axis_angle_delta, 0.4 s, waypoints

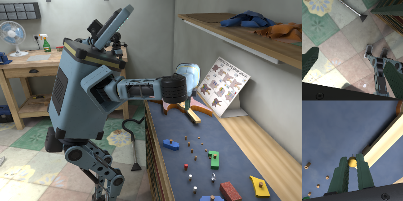R 461 -345 129, 0 -1 -100, 82 58 -1, 14. L 374 415 191, 1 0 -100, -2 -100 0, 110. Base. Camera -233 -1136 711, 45 77 -46, 86 -51 -2

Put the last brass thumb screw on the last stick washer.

right position: 6.1 10.2 -0.3; rotation: 0.01 0.00 1.00 25.1; gripper: 0.0
left position: 0.0 0.0 0.0; rotation: -0.96 -0.28 -0.01 0.1
base: 0.0 0.0 0.0
